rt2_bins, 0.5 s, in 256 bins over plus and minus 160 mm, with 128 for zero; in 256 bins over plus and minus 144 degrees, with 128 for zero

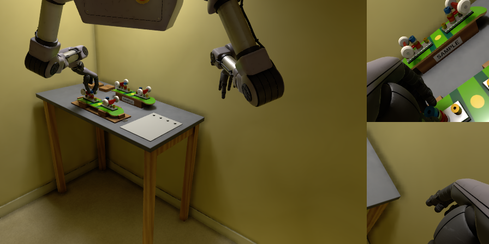R 306 -329 1006, 0 0 -100, 100 0 0, 96, tips 15 -12 123, 26 105 124, 5 106 125, -16 106 122, -40 102 103. L 476 366 878, -1 0 -100, -86 51 1, 14, tips 14 -32 124, 22 -61 126, 5 -60 125, -12 -42 56, -28 -39 51. Base. Camera -785 -226 1348, 90 5 -43, 10 -99 8

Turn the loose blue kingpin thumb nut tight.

0 128 128 128 128 128 128 0 128 128 128 128 128 128 128 128 128 128 128 128 128 128 128 129 128 128 128 128 181 202 128 130 128 128 125 128 128 125 128 128 128 128 128 128 128 128 128 128
